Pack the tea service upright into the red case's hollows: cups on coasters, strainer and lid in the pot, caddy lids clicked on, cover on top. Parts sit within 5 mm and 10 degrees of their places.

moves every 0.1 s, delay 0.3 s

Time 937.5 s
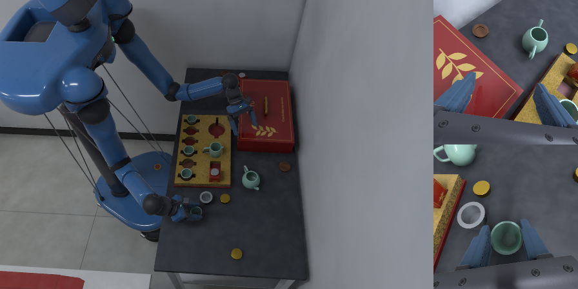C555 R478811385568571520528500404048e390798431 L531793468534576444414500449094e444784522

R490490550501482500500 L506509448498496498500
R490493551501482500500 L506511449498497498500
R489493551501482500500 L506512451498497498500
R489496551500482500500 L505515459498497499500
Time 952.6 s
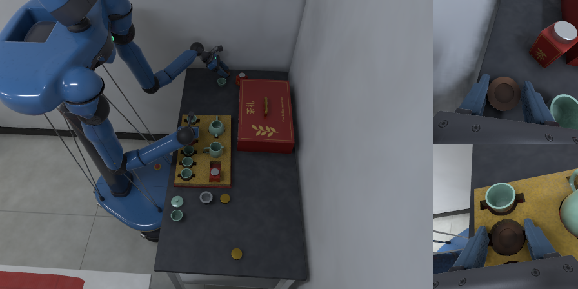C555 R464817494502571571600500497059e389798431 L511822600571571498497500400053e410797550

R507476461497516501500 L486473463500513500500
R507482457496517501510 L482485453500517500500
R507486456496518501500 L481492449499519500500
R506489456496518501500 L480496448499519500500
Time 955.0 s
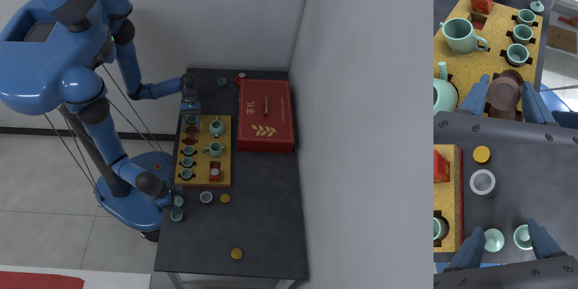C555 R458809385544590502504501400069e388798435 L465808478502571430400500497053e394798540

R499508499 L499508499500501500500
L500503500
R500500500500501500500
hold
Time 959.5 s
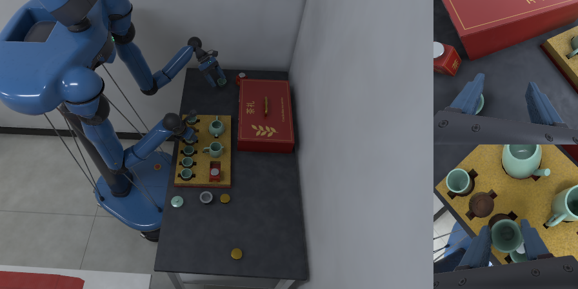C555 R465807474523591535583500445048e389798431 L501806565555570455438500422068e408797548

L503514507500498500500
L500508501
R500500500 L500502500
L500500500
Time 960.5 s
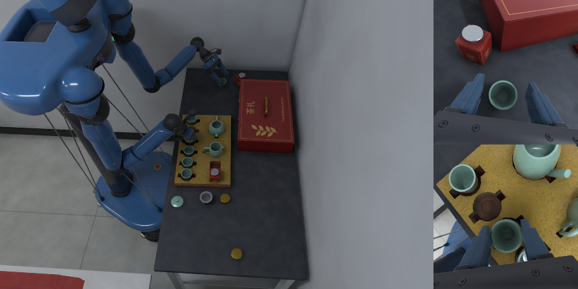C555 R464812478522591536585500447048e387798430 L506814577560571462447500415068e411796551

R500507500 L499511500
R500508500 L500511500
R500506500 L500509500
R500504500 L500506500
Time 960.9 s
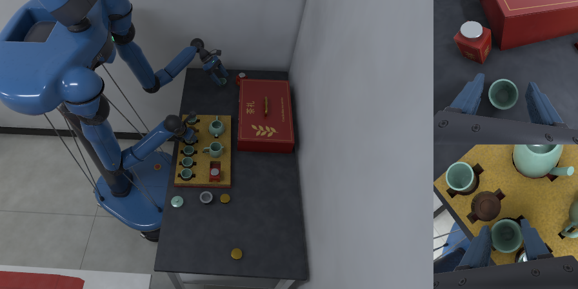C555 R465815478522591536585500447048e386798430 L506817577560571462447500415068e411797551

L500503500
hold
hold
R500500500500500500510 L500499500501500500460
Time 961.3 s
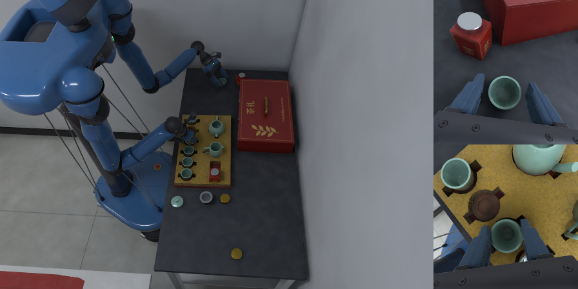C555 R465817478522591536585500447048e385798429 L506820577560571462447500415068e410797550

R500500500500500500508 L500499500501500500460
L500500500500500500460
L500500500500500500460
L500500500500500500460
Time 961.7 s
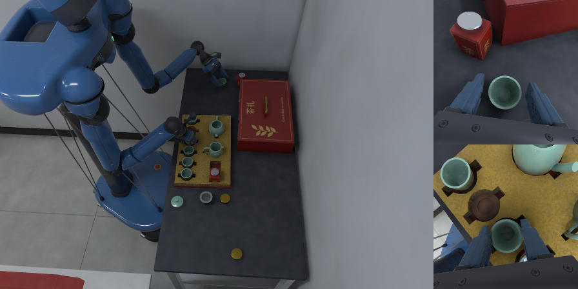C555 R465817478522591536585500447048e385798429 L506820577560571463447500415060e410797550

L500500500500500500490
R500498500 L500498500500500500490
R500491500 L499491499500500500490
R500483498 L498482496
R503476487502502499500 L492478483500504500500
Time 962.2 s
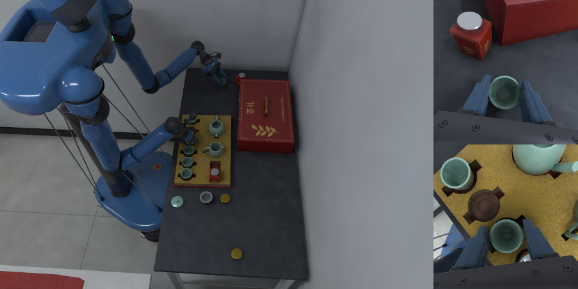C555 R465817478522591536585500447056e385798429 L506820577560571463447500415047e410797550

R507473475503505498500 L485477467500509500500
R510479464504508497500 L480482457499511500500
R513487456504509497518 L477487453499512500500
R514494453504509497500 L477490452500513500500
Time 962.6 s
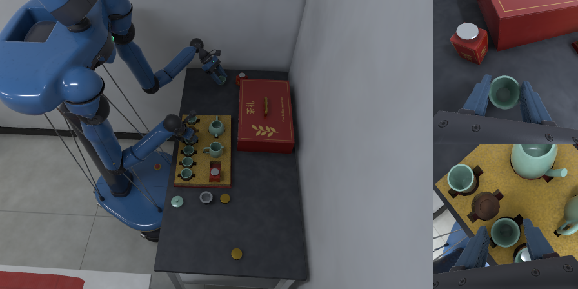C555 R465810475523590537584500446056e387798430 L504813574559571462445500416047e410797549

R514498452505509496500 L478491452500513500500
R514500452504510495500 L477492452499513500500
R514500452504510495500 L477492452499513500500
R514500452504510496500 L477492452499513500500
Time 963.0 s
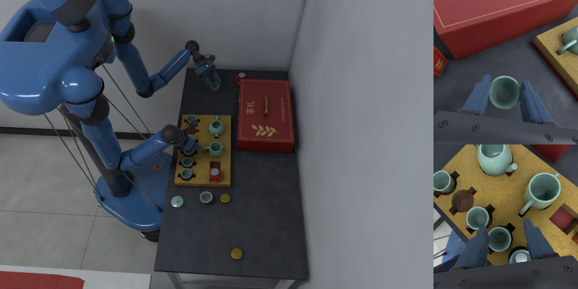C555 R471803457532586539577500436056e387798431 L495807554551571452431501427047e403798543

R515500451503510495500 L477492452499513500500
R515502451503510495500 L477492452499513500500
R514505452503510495500 L477492452500513500500
R514507453503510495500 L477495452500513500500
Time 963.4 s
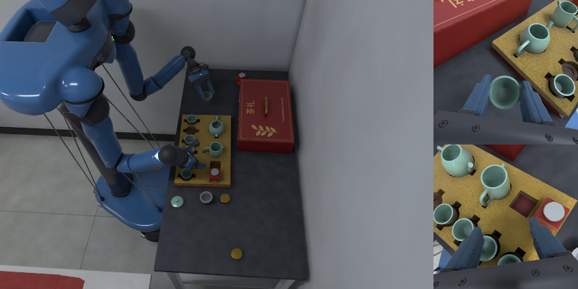C555 R477803436544581540567501426074e387798433 L485803532541571443419501442047e395798539

R513510455503509495500 L477498452499513500500
R511513463502507496500 L478502453499512500500
R509515472501506497500 L479507456499511500500
R505516484500504498500 L483516466499509501500
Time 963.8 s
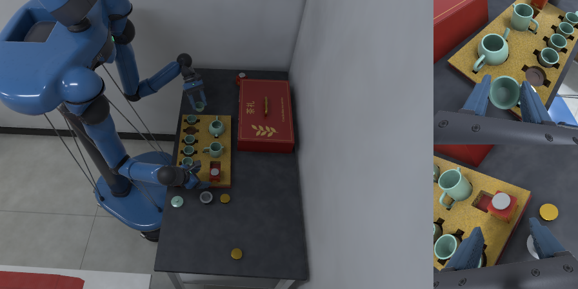C555 R484805412557574536554501416074e392798430 L473800508528571436408501461047e387798538

R501514495 L489523477499506500500
R500508500 L495521488499503500500
L498516497500501500500
L500508500
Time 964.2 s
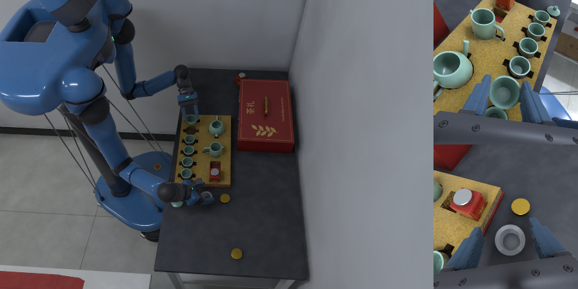C555 R487811401562571534548500412074e393798429 L466804492518571432403500474047e384798541

hold
L500501500
hold
hold
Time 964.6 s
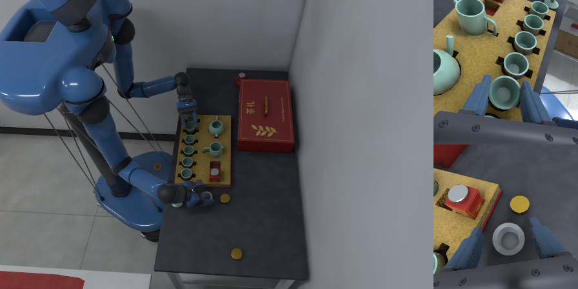C555 R487813401562571533548500412074e393798430 L465811489517571431403500477047e381797542

hold
L500501500
L500502499
L500504499
R500500500 L500506500
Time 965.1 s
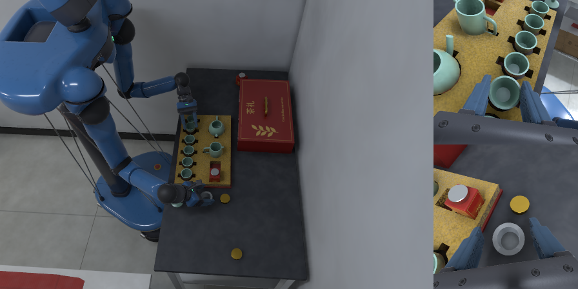C555 R487813401562571533548500412074e393798430 L465811489517571431403500477047e381797542

R500504500 L500507500
R500507500 L500508500
R500508500 L500507500
R500506500 L500504500
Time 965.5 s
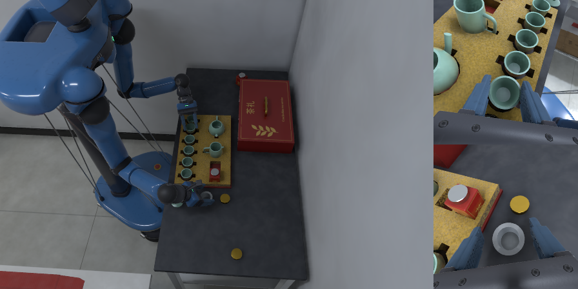C555 R487813401562571533548500412074e393798430 L465813489517571431403500477047e380797542

R500503500
hold
hold
R500500500501500500460 L500501500500500500510
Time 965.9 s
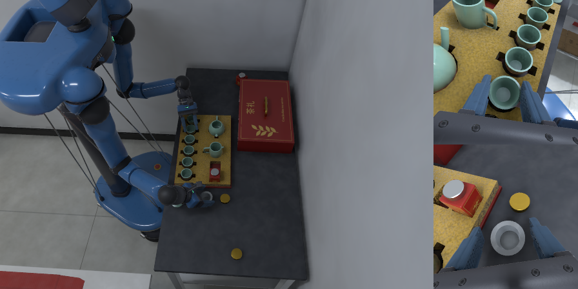C555 R487816401562571533548500412074e392798430 L465816489517571431403500477047e379797542

R500500500501500500460 L500501500500500500509
R500499500500500500460
hold
R500500500500500500460
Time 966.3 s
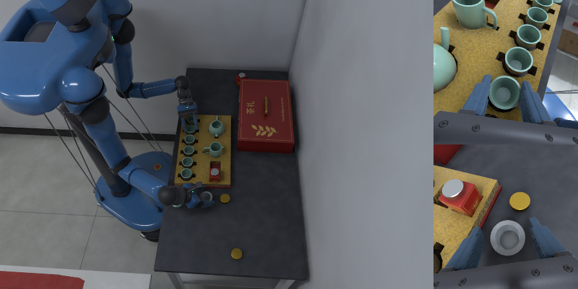C555 R487817401562571534548500412074e392798430 L465816489517571431403500477047e379797542

R500500500500500500490
R500498500500500500490 L500498500
R500490501500500500490 L500492500
R500480504 L499485500
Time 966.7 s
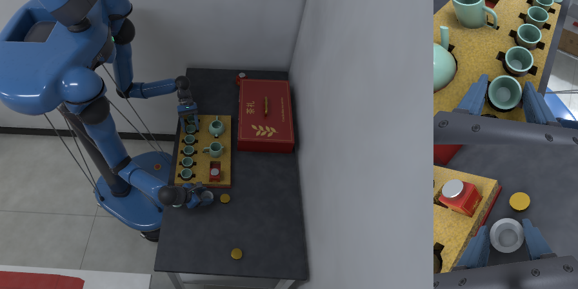C555 R487816401562571534548500412053e392798430 L465816489517571431403500477056e379797542

R502468513500497500500 L493478497
R503460523500494500500 L484473494
R503457530500492500500 L475476490
R503460535501491500500 L469485487500501500478
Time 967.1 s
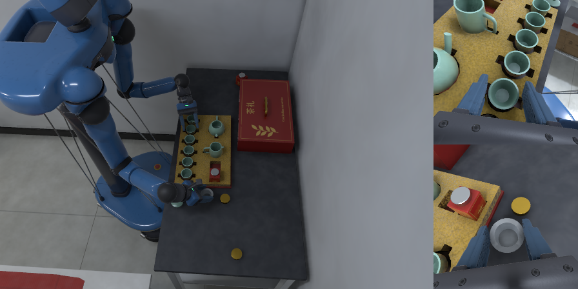C555 R488808404562571535549500413053e394798429 L463810488517571431403500477056e380797542

R504471542501490500500 L471496488
R506483549500488500500 L477504491
R506492553500487499500 L488509495
R506497555501487500500 L497510498
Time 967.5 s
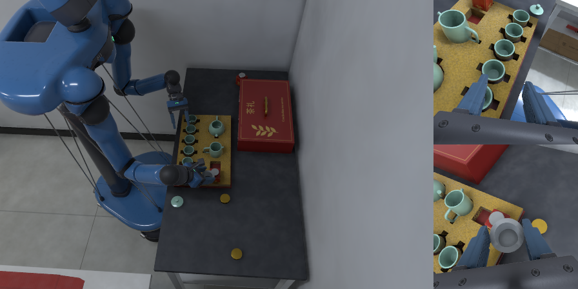C555 R489792417557571541558500419053e399798426 L453803484517571432403501477056e375796545

R506499556501487500500 L500506500
R507500555501486500500 L500502500
R506500555501486500500
R506500555501487500500
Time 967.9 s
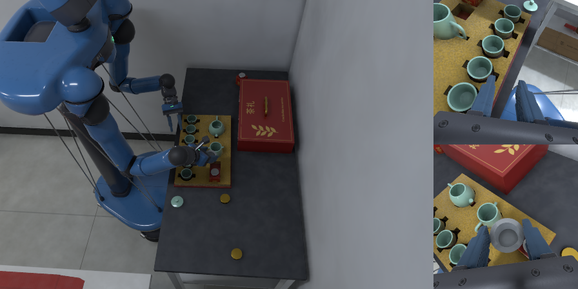C555 R491789441548571551573500431053e402798428 L448807482516571432403501477034e370794550

R506500555500487499500
R506501555500486499500
R506503554501487500500
R506506552501488500500
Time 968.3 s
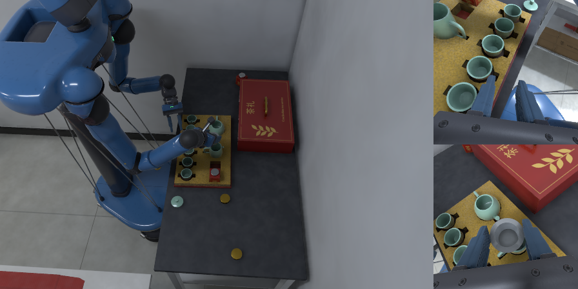C555 R494789465537571560585500447053e408797431 L448807482516571431403501477034e369794550

R505511545500489500500
R504515535500491500500
R503516520501495500500
R501515507
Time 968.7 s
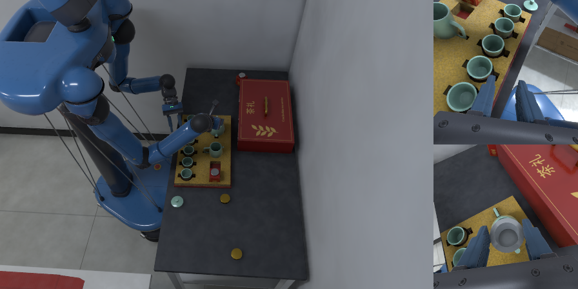C555 R496792491523571566594500467053e417794437 L448807482516571431403501477034e369794550

R500509501
R500503500
hold
hold
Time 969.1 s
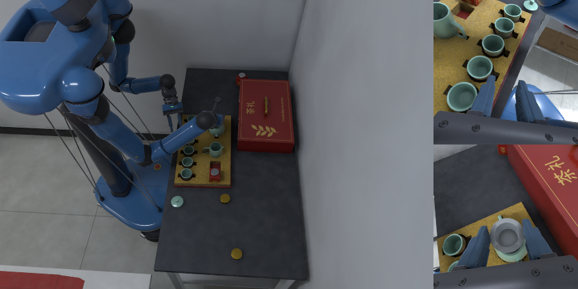C555 R497798496520570568596500471053e417794439 L448807482516571431403501477034e369794550

R500500498
R500500496
R500501497
R499502500
R499504500
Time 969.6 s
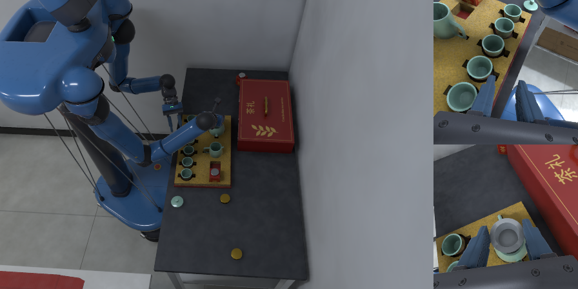C555 R497798496520571568596500471053e417794438 L448807482516571431403501477034e369794550

R500506500
R500511500
R500516500
R500515500
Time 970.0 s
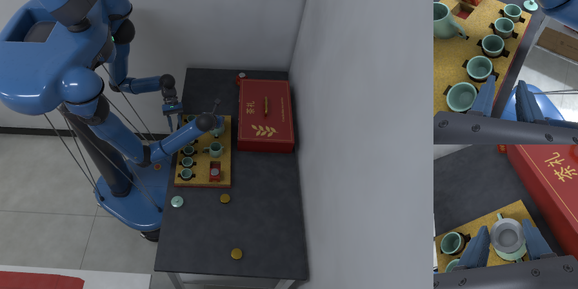C555 R497799495520570568596500471053e416795438 L448807482516571431403501477034e369794550

R500512500
R500508500
R499505500499499500511
hold
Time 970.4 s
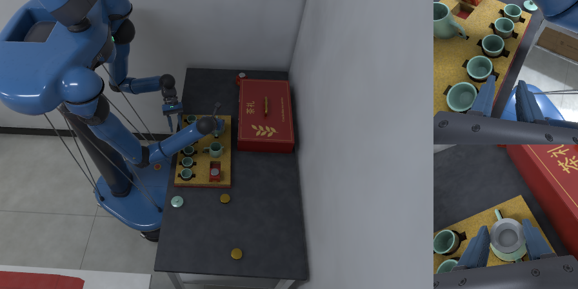C555 R497805496520571568596501471053e414795437 L448807482516571431403501477034e369794550

R500500500500500500500
hold
R500498499
R500491499
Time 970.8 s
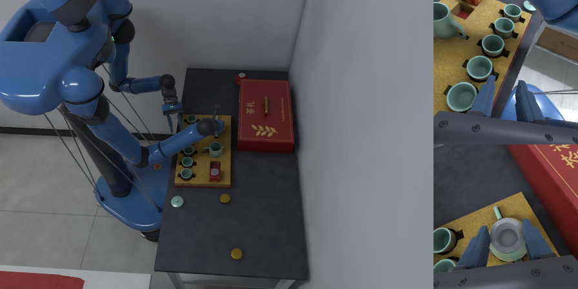C555 R497807496520571568596500472063e413795437 L448807482516571431403501477034e369794550

R501483496500501500500
R503480481500503499500
R505481464500505500500 L500499500
R506487454500507500500 L503493496501501501500
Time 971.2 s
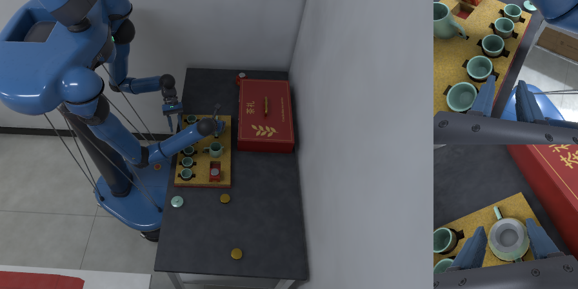C555 R497805495520571568596500471064e414795437 L448807482516571431403501477034e369794550

R507494450500507500497 L507488490502504501500
R507498449500507500500 L516487481504508501500
R508499449500508500497 L525489471506512501500
R508500449500508500500 L529494465506514501500
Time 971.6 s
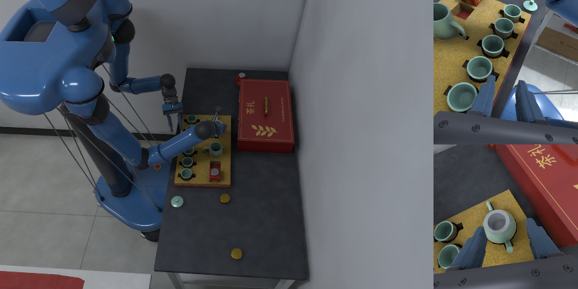C555 R499798479526571566593500463064e414795433 L449805481515572432402500479034e375795548

R507501449500507500500 L530498462505515500500
R507501448499507500500 L528501461502515500500
R507500449499508501500 L524502459498515500500
R507499449500508500500 L517503455494514500500
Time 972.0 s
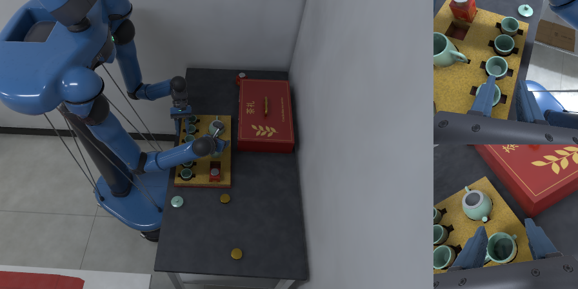C555 R503798456534570563588500453061e414795428 L460802468502577436400500497034e403798536

R507500449500508500500 L509503452490512501500
R507501449499508500500 L497503450489510502500
R507501449499508500500 L488503451490509503500
R507504449500507500500 L482503452492508502500
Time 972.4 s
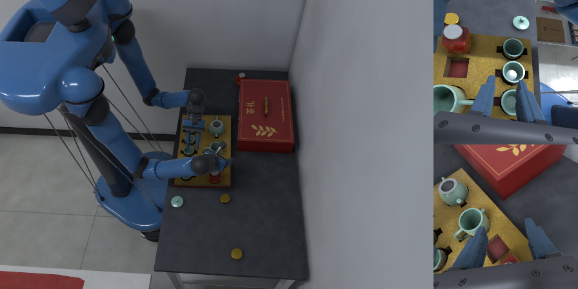C555 R506798433541570558582500443061e416794421 L470803448487574434402500520034e419795525

R507507449500507500500 L479504453495508501500
R507509450499508500500 L478505454499508500500
R507509450499508500500 L479506455501508499500
R507509450500508500500 L480509456502508498500
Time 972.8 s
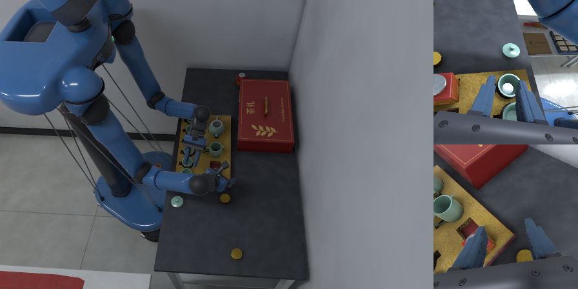C555 R509799410547570554575500434061e420792414 L464804426474565428406500534034e423792516

R507509450500508500500 L482513459504508498500
R506509449499508500500 L485516466504507498500
R507509449499508500500 L489517474503506497500
R507509450499508500500 L494517486502503498500
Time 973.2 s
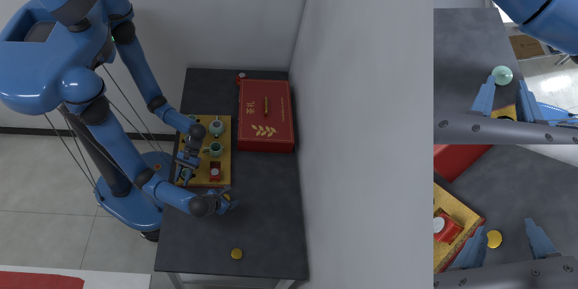C555 R512803390552570548568500426061e422789407 L457807408467566433411500545034e425787506

R507509450499508500500 L498514495
R507510451500508500500 L500508500
R506512454500507500500
R505516461499506500500
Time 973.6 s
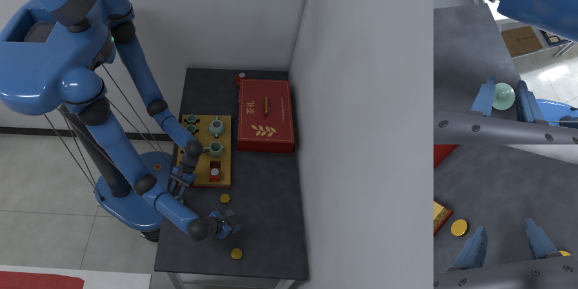C555 R516808364558570541557500418061e427782394 L452815396463571440415500553034e427782496

R504518470499505500500
R503516484499503500500
R501513495
R500508500 L500500501
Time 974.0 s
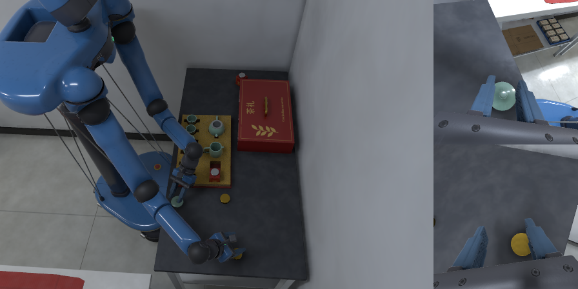C555 R519814345562570535549501413061e430774384 L452816396463571440415500552034e427782496

hold
hold
hold
L500506500
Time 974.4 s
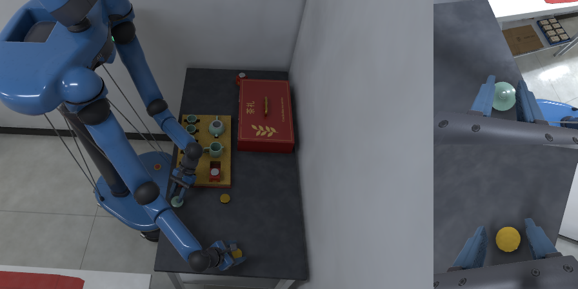C555 R519819343562571534548500412061e431773384 L452816396463571440415500552034e427782496

L500511500
L499511500
L499509500
L500505500
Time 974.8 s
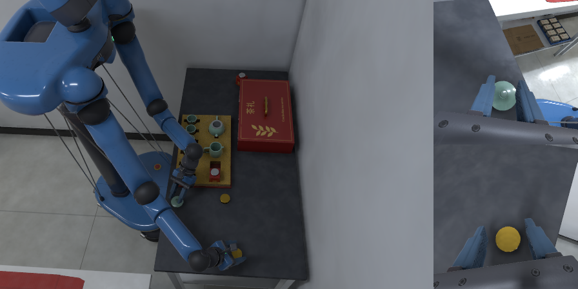C555 R519819343562571534548500412061e431774384 L452819396463571440415500552034e427782496

hold
L500500500
L500500500500501500466
hold
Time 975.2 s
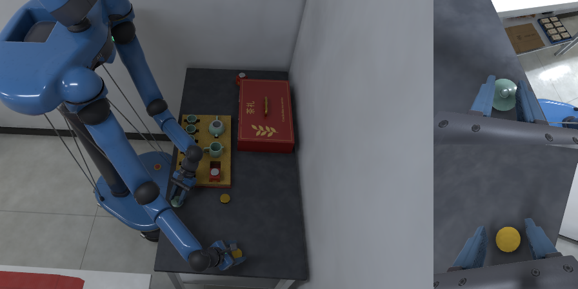C555 R519819343562571534548500412061e431774384 L452821396463571440415500552034e427782497

hold
hold
hold
hold
L499498501
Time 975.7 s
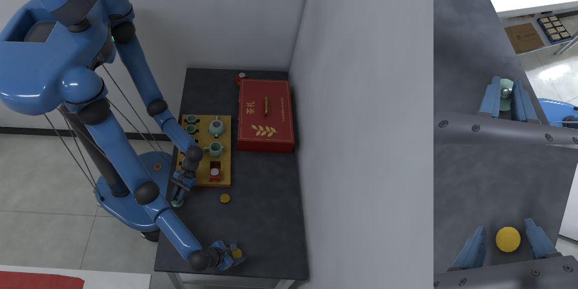C555 R519819343562571534548500412061e431774384 L452821396462571440415500553014e427782496

L500490501
L501482503500499500500
L507474513500495500500
L512469526500492500500
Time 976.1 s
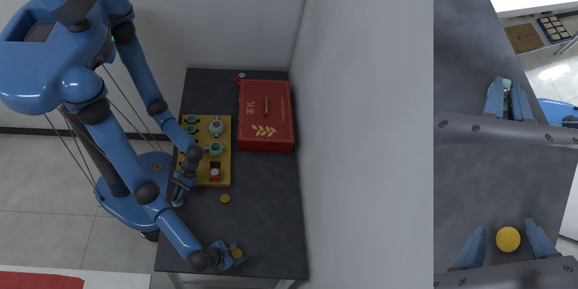C555 R519819343562571534548500412061e431774384 L452819396462571440415500553013e427782496

L516468534500490500500
L518472538500488500500
L520479541500487500500
L521486544500487501500
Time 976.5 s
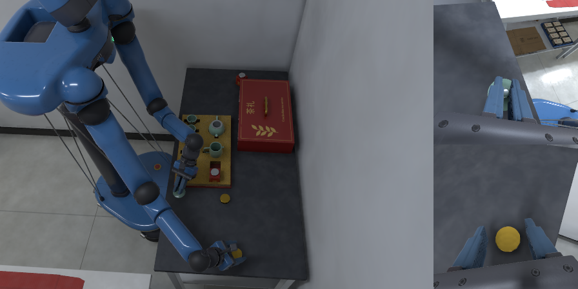C555 R519819343562571534548500412061e431774384 L457807406470571436410500543013e425786504

L522491545500486501500
L523493546501485500500
L523493546501485500500
L523493547500486500500
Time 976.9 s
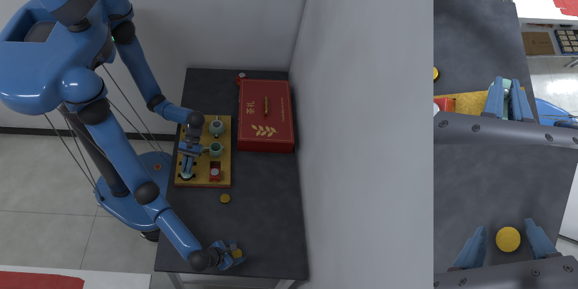C555 R519819343562571534548500412061e431774384 L466799425483570431403500523013e422792515

L523493547500485500500
L523494547500485500500
L524495547500485500500
L524495547501485500500
